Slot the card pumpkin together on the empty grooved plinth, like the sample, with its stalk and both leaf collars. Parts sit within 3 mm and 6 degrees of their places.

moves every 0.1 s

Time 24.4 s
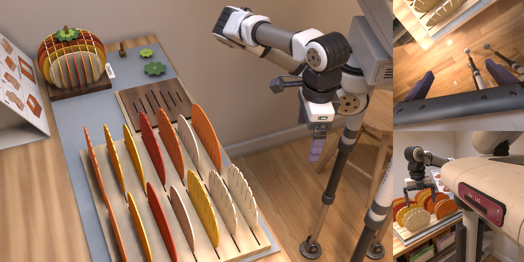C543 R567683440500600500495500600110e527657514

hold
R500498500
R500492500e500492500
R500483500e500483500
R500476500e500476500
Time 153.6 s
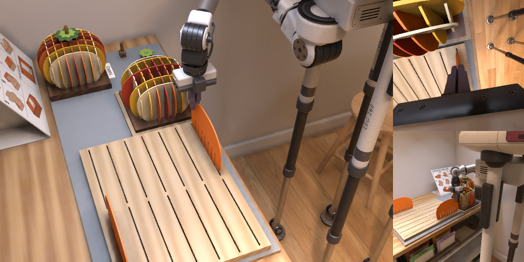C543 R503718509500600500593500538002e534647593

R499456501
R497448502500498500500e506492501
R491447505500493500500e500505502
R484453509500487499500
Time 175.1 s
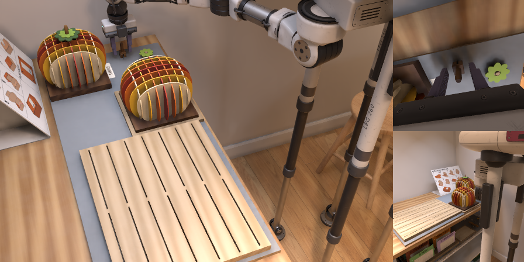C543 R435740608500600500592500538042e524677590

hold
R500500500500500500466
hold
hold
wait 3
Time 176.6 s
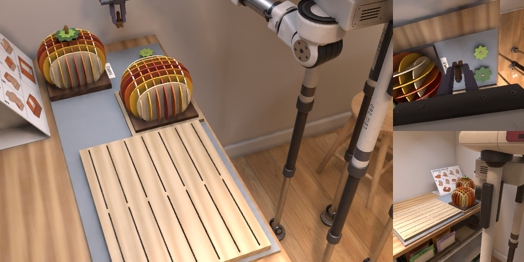C543 R436706605499600500592501539021e524661589

R518465466
R522477456500500500500
R525489450
R526494448
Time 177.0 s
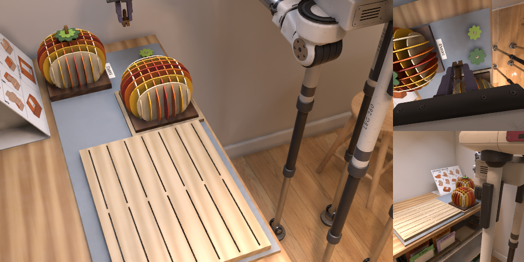C543 R446698588499600501592500539021e534655595

R527497448499501500500
R527497448
R526497448
R526497447
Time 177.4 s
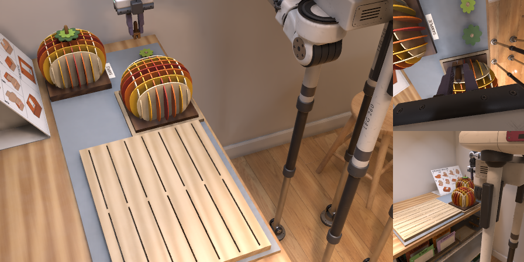C543 R457696567499600500593501538021e541653599

R526497447
R526497447
R526499448
R524501450
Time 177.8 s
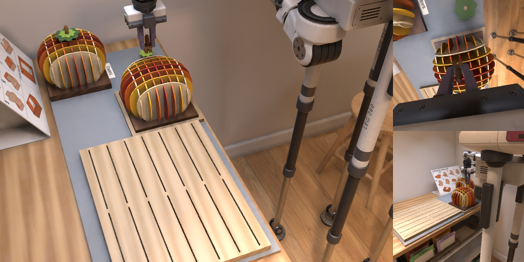C543 R468696547500600500593500538021e542650599

R519506460
R513509472
R507508486
R502504496500501500500
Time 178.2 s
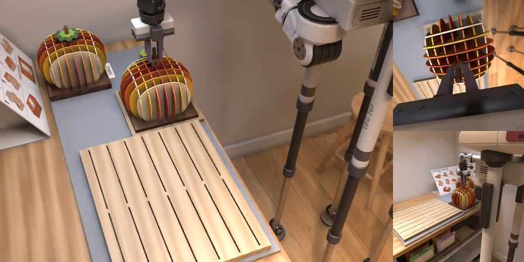C543 R473698537500600500593500538021e540650598

hold
hold
R500500500
R500501500
R500503501
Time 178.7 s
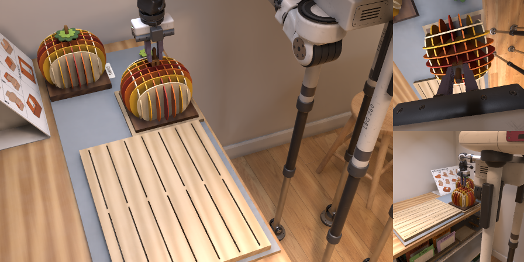C543 R473699537500600500593500537021e540650598

R500505501
R500506501
R500505500
R500505500
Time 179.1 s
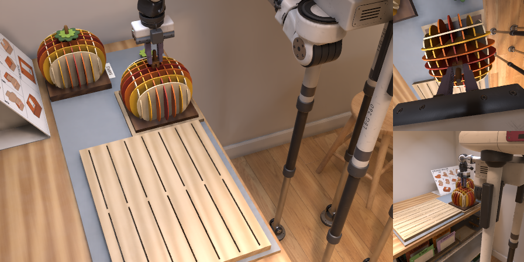C543 R473701538500600500593500537021e540651598

R500504500
R500503500
hold
hold
hold
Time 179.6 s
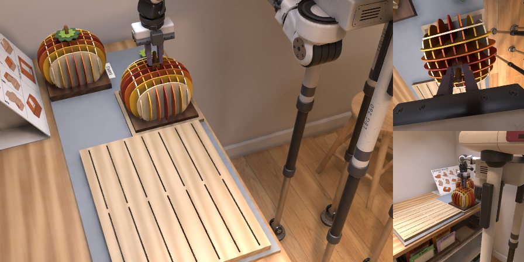C543 R473702538500600500593500537021e540652598

R500503500
R500507500
R500508500
R500505500
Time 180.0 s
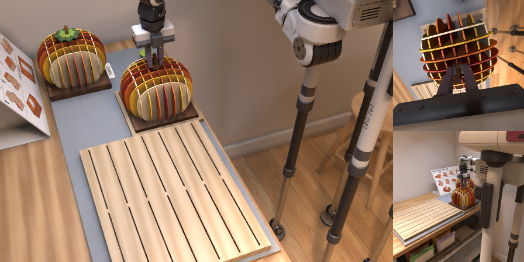C543 R473704538500600500593500537021e540653598

R500502500
R500501500500500500517
hold
hold
hold
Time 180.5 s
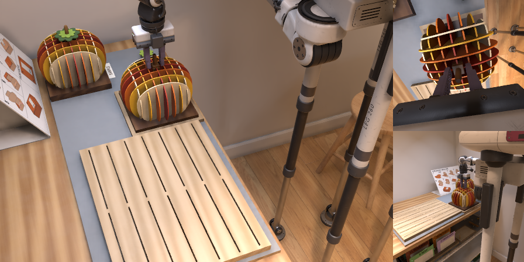C543 R473704538500600500593500537030e540653598

hold
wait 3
R500489501
R500476502500499500505
R499462508500496500500
